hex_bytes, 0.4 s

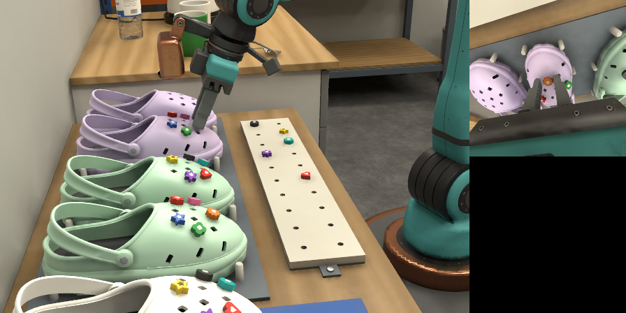R -73 361 959, -38 92 0, 9 4 -99, 24. Camera 446, -1 41 91, 100 3 0

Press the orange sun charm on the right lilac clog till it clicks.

7F780479B800800800C87
